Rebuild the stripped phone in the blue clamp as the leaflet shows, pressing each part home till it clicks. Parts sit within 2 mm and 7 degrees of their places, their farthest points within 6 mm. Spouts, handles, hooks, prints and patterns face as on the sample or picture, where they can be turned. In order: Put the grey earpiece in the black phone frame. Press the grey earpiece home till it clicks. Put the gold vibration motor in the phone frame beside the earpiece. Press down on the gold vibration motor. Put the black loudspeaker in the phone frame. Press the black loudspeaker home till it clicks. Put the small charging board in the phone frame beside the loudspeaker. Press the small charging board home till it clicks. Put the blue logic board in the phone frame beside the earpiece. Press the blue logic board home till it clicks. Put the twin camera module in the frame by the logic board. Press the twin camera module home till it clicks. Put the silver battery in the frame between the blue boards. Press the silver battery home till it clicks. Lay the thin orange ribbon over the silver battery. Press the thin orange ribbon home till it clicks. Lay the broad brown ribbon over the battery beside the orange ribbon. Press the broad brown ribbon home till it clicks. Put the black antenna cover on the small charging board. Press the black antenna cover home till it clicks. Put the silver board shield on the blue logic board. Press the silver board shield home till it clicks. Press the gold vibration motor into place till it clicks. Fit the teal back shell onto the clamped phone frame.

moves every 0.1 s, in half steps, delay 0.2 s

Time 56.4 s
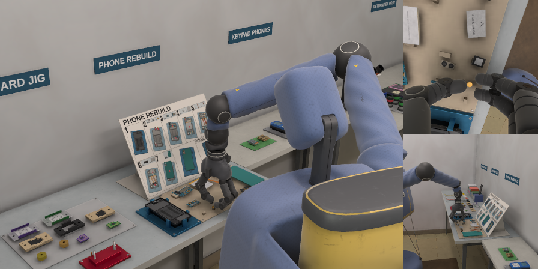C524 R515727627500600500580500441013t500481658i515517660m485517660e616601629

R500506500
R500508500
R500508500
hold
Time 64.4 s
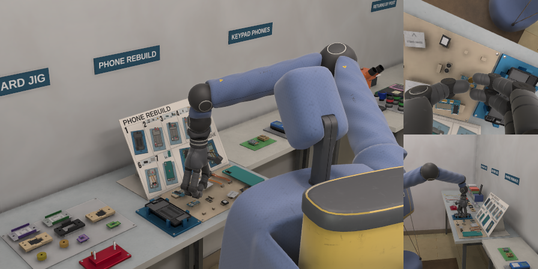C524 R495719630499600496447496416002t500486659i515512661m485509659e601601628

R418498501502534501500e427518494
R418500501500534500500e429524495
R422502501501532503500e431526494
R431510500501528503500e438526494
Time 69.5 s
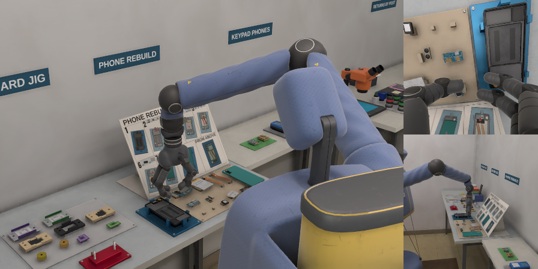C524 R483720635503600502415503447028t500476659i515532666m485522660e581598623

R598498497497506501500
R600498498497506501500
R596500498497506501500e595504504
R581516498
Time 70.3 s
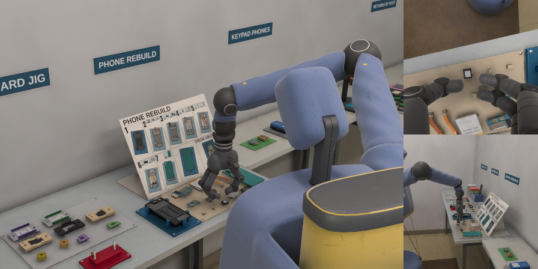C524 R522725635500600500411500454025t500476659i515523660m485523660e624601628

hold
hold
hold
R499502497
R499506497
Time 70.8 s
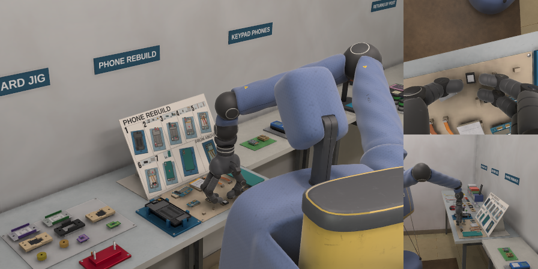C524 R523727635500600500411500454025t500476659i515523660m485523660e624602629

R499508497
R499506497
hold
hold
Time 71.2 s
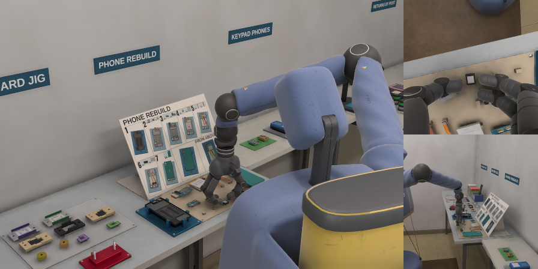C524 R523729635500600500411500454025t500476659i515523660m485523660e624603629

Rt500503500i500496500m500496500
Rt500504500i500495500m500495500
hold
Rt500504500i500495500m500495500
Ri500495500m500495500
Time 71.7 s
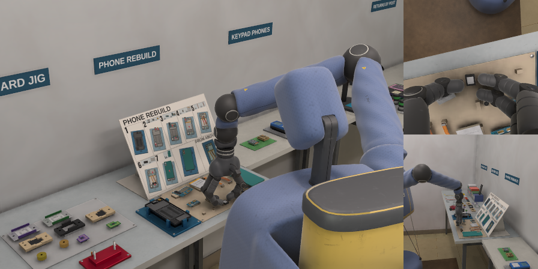C524 R523729635500600500411500454020t500478659i515521660m485520660e624603629

Rt500503500i500495500m500495500
Rt500504500i500496500m500496500
Rt500504499
Rt500501498i500499499m500500499
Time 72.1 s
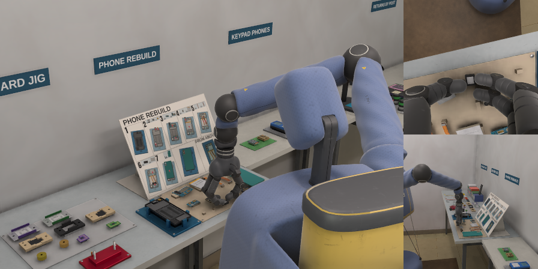C524 R523729635500600500411500454011t500481659i515515660m485515660e624603629

Rt500502497i500497498m500499499
hold
Rt500503499i500495498m500498500
hold
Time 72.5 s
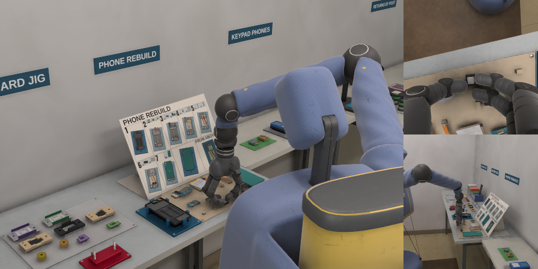C524 R523729635500600500411500454009t500482658i515515660m485513659e624603629

hold
R499484497
R495468496e500484494
R478452480500498500500e487472490
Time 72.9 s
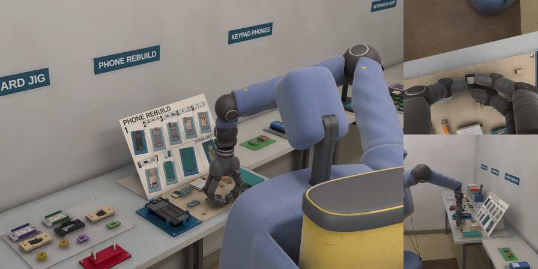C524 R523729635500600500411500454008t500482659i515515660m485511659e624603629

R459446462500496500500e468470489
R436464444498494499500e443480492
R422486432498494499500e424494497
R416498425500492500500e415500498
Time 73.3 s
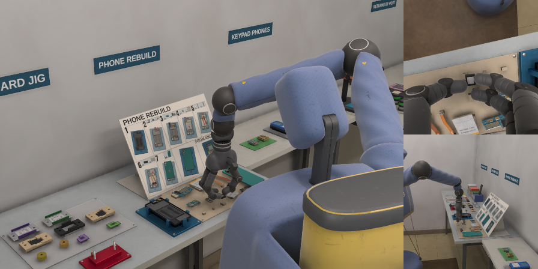C524 R518720631500600500412500453008t500482659i515515661m485511659e621597627

R415498427500492500500e413502495
R414498424500494500500e410506494
R418500426500494500500e413504491
R421504429499492502500e417506488
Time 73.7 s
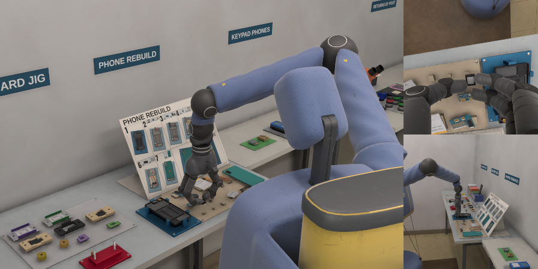C524 R500719616501600500415500448008t500482659i515515661m485511659e602595626

R431510437499494502500e425508487
R456516460e450518495
R480520481500498500500
R494514493
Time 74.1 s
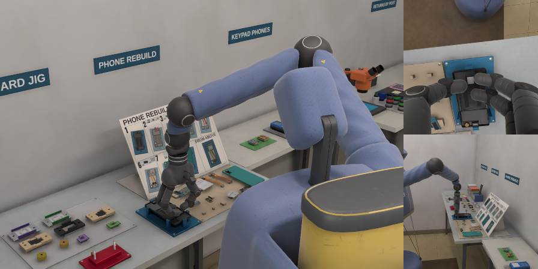C524 R482721600501600500417500444008t500482659i515515661m485511659e581596622

hold
hold
R499502497
R498504499499498502500
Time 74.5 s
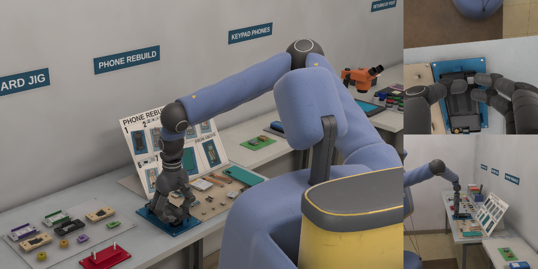C524 R481723599501600499418500443008t500482659i515515661m485511659e579598622

R498506499
R501504498t500502499i500496498
R499502497t500501500i500499500
R499500497t500499500i500501500m500501500
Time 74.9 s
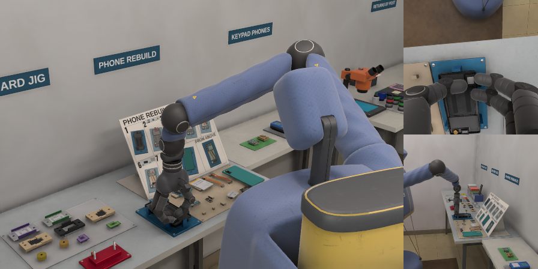C524 R481725599500600499418499442008t500482659i515515661m485511659e580599623

Rt500498500i500503500m500503500
Rt500496500i500504500m500504500
Rt500495500i500505500m500505500
Ri500506500m500507501
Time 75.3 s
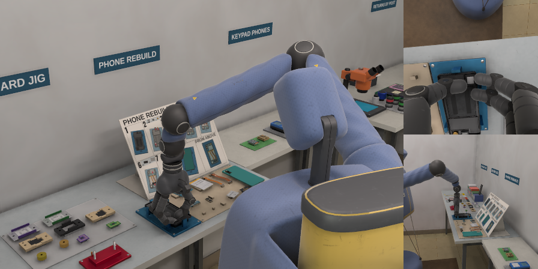C524 R481725599500600499418499442010t500482659i515516660m485512659e580599623

Rt500499500m500506501
Ri500502500
hold
Ri500499500m500502500
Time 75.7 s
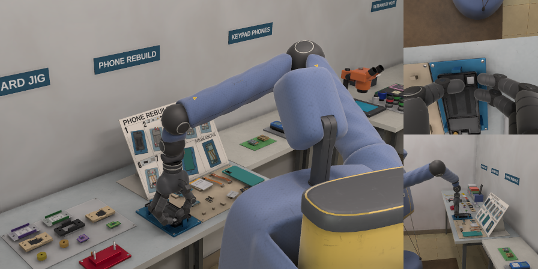C524 R481725599500600499418499442021t500477659i515522660m485519660e580599623

hold
Rm500501500
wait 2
R499492497
R497488497
R493490491499500502500
R488496482498502504500
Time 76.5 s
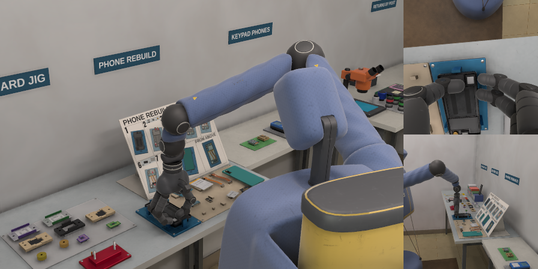C524 R481725599500600499418499442021t500478659i515521660m485521660e580599623

R484500476498504506500
R480502475496504505500
R487508484497504503500
R495514491
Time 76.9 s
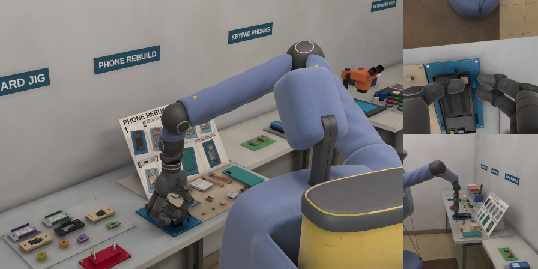C524 R478724596497600498417496444021t500478659i515521660m485521660e580600623

R498518495
R496524494t500500501e494512504
R496528494e493516506
R494530493
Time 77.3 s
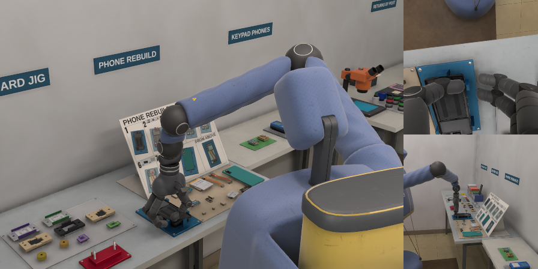C524 R477725594496600497416495445021t500478657i515521660m485521660e579602624

R494530493t500499505
Rt500499508
Rt500499509
Rt500499510
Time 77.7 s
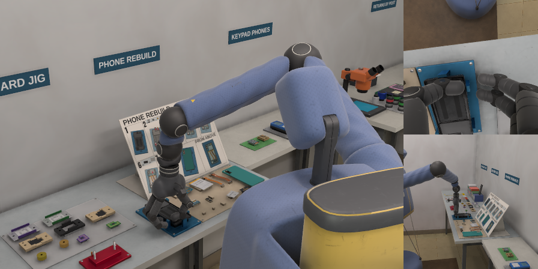C524 R477726594497600498416496445021t500478653i515521660m485521660e577601623

R494524493t500499511
R494514493t500498511
R494502493t500498511
R496484498497504503500t500498509
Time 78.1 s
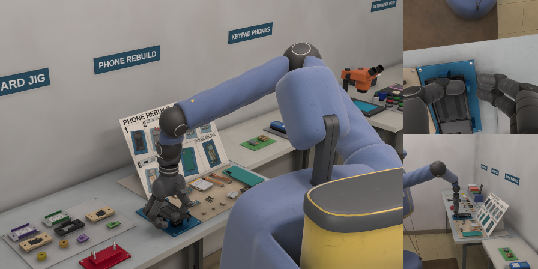C524 R477726594497600498416497446020t500478654i515521660m485521660e577601623

R502468505498510504500t500495506i500503500m500503500
R511470520498522504500t500495503
R519480527499530502500t500498496e534496507
R519494532500534500500t500501494e525504508
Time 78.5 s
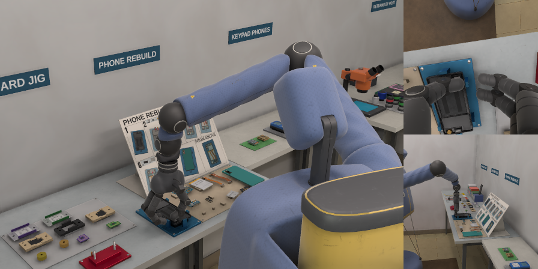C524 R476722595497600497414496449023t500476665i515522660m485521660e579600623

R515498532501534498500t500501494
R516500535501534498500
R517498533501536498500
R518496531501536498500t500500499
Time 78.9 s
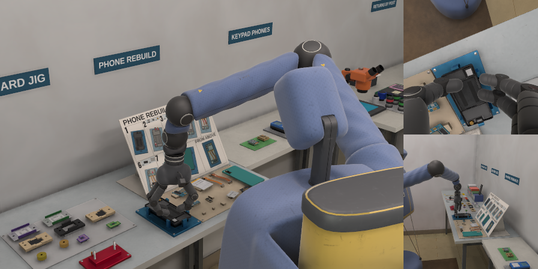C524 R481720603496600498403496474027t500474660i515524660m485524660e587600625

R518496531501534498500
R517498533501534498500
R517500533501534498500e516504504
R517500533501534498500e512486496
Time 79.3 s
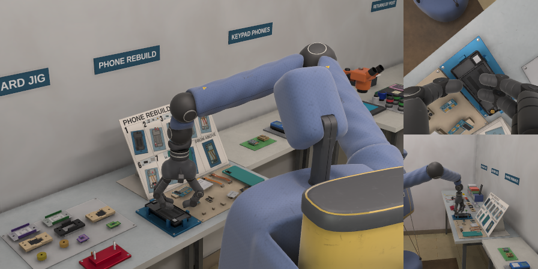C524 R485719610497600499400497498027t500474659i515524660m485524660e590602627

R517498533501534498500e512476492
R517496533501536498500e514488497
R519498534501536498500e517504505
R517498533501534498500e519512508
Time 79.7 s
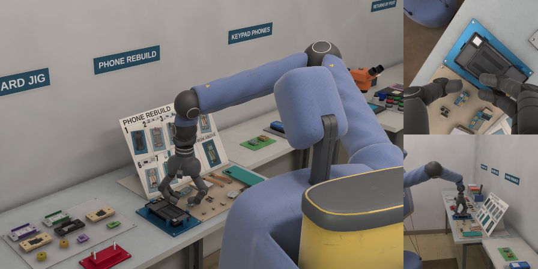C524 R489719619498600500404498527027t500474658i515524660m485524660e595599626

R517498533501534498500e516514509
R518500531500534500500e516516509
R516504530500534500500e516516509
R516518530499534497500
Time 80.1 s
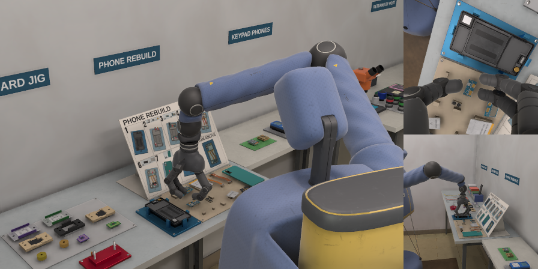C524 R493719625499600500413499549027t500474658i515524660m485524660e598601628

R515528528499528497500
R508532516500518500500
R504528506502508501500
R500514500
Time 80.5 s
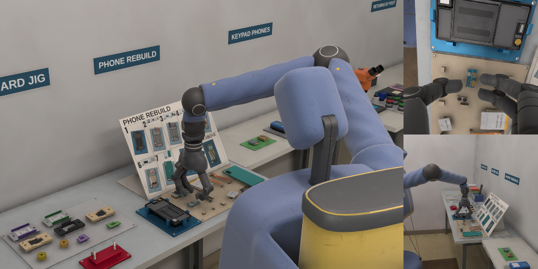C524 R496723632500600499427501569027t500474658i515524660m485524660e600605630

R499502497
hold
hold
R499502497
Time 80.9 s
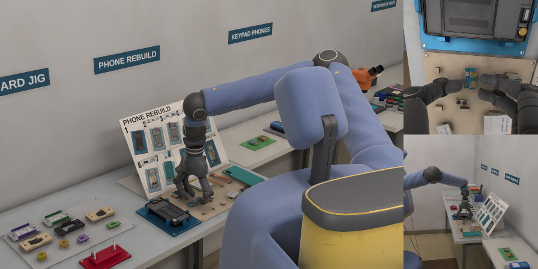C524 R497727633500600500430500571027t500474658i515524660m485524660e601608631

R499508497
R499510497
R499508497
hold
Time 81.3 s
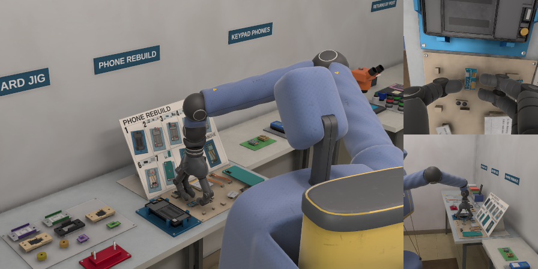C524 R497728633500600500430500571027t500474658i515524660m485524660e601609631

hold
R499498497t500504500i500495500m500496500
R499498497t500505500m500495500
Ri500495500m500495500
